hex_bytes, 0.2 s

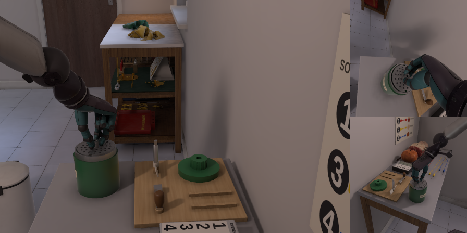R -188 389 817, 0 100 1, 55 -1 84, 7, tips 15 36 124, 24 59 125, 6 57 125, -10 43 55, -22 42 51. Camera 515, 0 37 93, 100 0 0

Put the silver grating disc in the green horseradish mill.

7F2801833800800800FFF800800800800800800800800800800800800800800800
